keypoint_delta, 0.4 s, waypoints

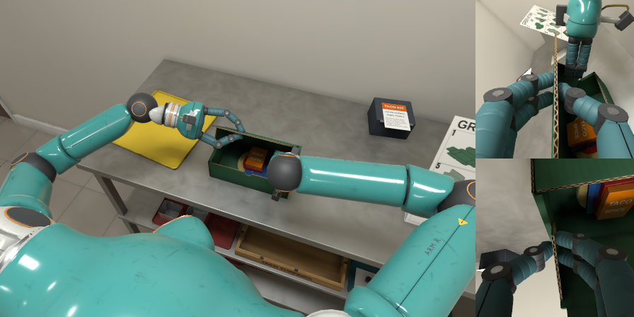R 144 650 495, 22 73 65, -92 -7 39, 0, tips 0 -8 145, 12 8 146, -12 9 146. L 2 562 523, 97 23 -12, -25 69 -68, 0, tips 0 8 145, 12 -7 146, -12 -6 146. Base. Camera 1633, 0 79 62, 100 0 0

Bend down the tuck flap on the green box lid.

R500501501519503491482500507t500486500i500511500m500511500 L499500501t500483491i500514493m500513494 B500500500
